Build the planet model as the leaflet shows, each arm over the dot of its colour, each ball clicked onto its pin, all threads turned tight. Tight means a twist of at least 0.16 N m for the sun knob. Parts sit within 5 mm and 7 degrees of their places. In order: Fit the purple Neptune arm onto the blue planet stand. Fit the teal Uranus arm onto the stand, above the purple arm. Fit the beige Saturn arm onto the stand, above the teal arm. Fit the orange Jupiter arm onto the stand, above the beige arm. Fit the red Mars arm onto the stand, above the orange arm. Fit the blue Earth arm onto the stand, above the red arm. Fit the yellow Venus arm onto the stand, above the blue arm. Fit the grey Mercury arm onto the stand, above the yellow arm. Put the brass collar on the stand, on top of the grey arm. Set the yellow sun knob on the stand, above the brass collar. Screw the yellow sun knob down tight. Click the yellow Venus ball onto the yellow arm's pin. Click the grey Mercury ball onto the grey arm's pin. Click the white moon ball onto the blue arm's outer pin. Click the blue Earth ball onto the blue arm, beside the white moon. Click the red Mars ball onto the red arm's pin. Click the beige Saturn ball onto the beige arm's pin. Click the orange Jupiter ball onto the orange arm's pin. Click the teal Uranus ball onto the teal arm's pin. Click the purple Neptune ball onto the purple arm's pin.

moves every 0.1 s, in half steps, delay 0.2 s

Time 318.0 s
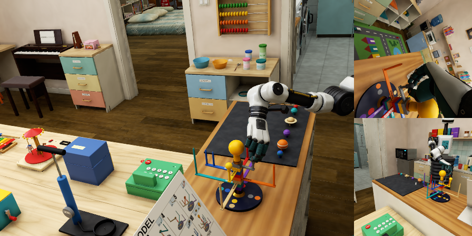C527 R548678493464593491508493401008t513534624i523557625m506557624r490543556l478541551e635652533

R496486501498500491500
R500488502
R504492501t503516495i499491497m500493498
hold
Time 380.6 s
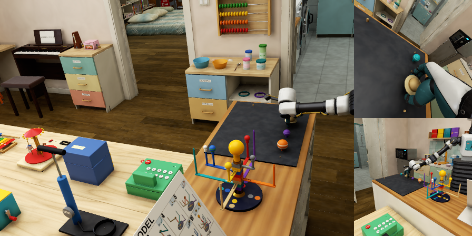C527 R619720619502600503558496581041t515515624i524576625m506566625r490540566l479539560e661661539

Rt501516498i499494500m500496498l501500497
Rt500512498i499495499m500494498r500500497
Rt500510498i499493499m500491497r500500497l501501497
Rt500506499i500494499m500492498
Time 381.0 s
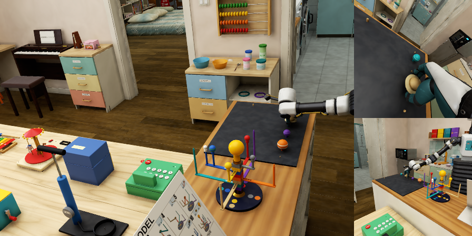C527 R619720619502600503558496581033t516522624i524573625m506566625r490540563l479539558e661661539

Rr500500497l500500498
Ri500496500m500494499r500500497l500500498
R499498494t500508499i499497500m500495499l500500498
hold
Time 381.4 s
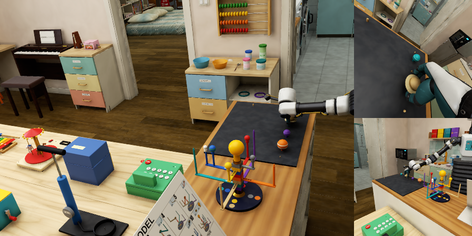C527 R619720619502600503558496581031t515521623i524572625m506564625r491540560l479539555e661661539

R499488494r499501498l500501498
R499472494
R496448491500498500500
R490426486500492500500
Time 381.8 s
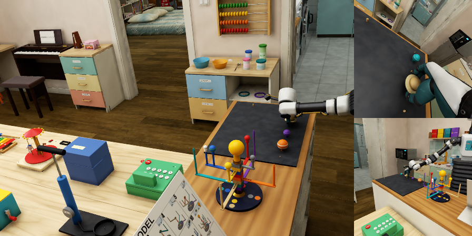C527 R619719619502600503558496581032t515521623i523572625m506565625r490541557l479540552e663660540

R478410467500482500500t500509499i500496499m499494498r500502499l500501499
R465404447500470498500t500511498i500495499m499493497
R451410426500460498500t500512498i500494499m500492497
R439420414500452498500t501513498
